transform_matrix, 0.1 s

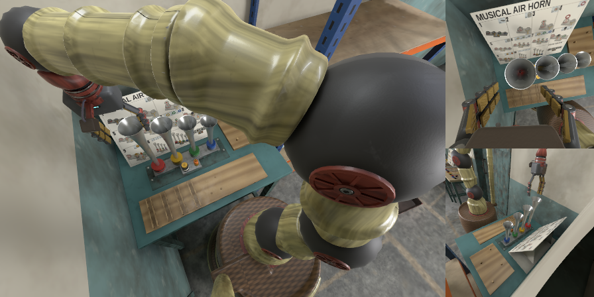R 428 299 357, 15 -2 -99, -10 -100 1, 98. Camera 34 167 783, 47 -20 -86, -39 -92 0
matrix: 0.985 -0.096 0.147 0.428 -0.094 -0.995 -0.019 0.299 0.148 0.005 -0.989 0.357; gripper: 0.098

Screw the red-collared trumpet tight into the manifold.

matrix: 0.996 -0.083 0.022 0.463 -0.083 -0.997 0.000 0.295 0.022 -0.002 -1.000 0.356
